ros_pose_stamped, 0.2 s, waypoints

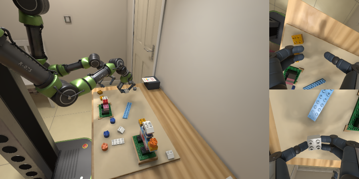R 540 126 88, 0 -1 -100, -97 -25 0, 25, tips 0 -20 127, 12 22 130, -12 22 130. L 402 249 75, 0 0 -100, 92 38 0, 48, tips 0 33 129, 12 -32 130, -12 -32 130. Base. Camera 409 -617 601, 21 81 -55, 97 -22 5
right_pose: {position: {x: 0.5399, y: 0.1264, z: 0.0879}, orientation: {x: 0.791, y: -0.612, z: 0.001, w: 0.003}}
right_gripper: {position: 0.0249}
right_thumb: {thumb_x: 0.0000, thumb_y: -0.0203, thumb_z: 0.1269}
right_index: {index_x: 0.0115, index_y: 0.0217, index_z: 0.1300}
right_middle: {middle_x: -0.0115, middle_y: 0.0217, middle_z: 0.1300}
left_pose: {position: {x: 0.4023, y: 0.2493, z: 0.0747}, orientation: {x: -0.557, y: -0.831, z: 0.003, w: 0.000}}
left_gripper: {position: 0.0479}
left_thumb: {thumb_x: 0.0000, thumb_y: 0.0331, thumb_z: 0.1293}
left_index: {index_x: 0.0115, index_y: -0.0321, index_z: 0.1304}
left_middle: {middle_x: -0.0115, middle_y: -0.0317, middle_z: 0.1304}
base: {forward: 0.0000, left: 0.0000, turn_left: 0.000}

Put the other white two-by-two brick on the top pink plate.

right_pose: {position: {x: 0.4856, y: 0.0746, z: 0.1062}, orientation: {x: 0.772, y: -0.636, z: -0.003, w: 0.002}}
right_gripper: {position: 0.0099}
right_thumb: {thumb_x: 0.0000, thumb_y: -0.0015, thumb_z: 0.1161}
right_index: {index_x: 0.0115, index_y: 0.0045, index_z: 0.1221}
right_middle: {middle_x: -0.0115, middle_y: 0.0046, middle_z: 0.1213}
left_pose: {position: {x: 0.4026, y: 0.2495, z: 0.0745}, orientation: {x: -0.557, y: -0.831, z: 0.003, w: 0.000}}
left_gripper: {position: 0.0481}
left_thumb: {thumb_x: 0.0000, thumb_y: 0.0323, thumb_z: 0.1293}
left_index: {index_x: 0.0115, index_y: -0.0327, index_z: 0.1303}
left_middle: {middle_x: -0.0115, middle_y: -0.0318, middle_z: 0.1303}
base: {forward: 0.0002, left: 0.0001, turn_left: 0.000}
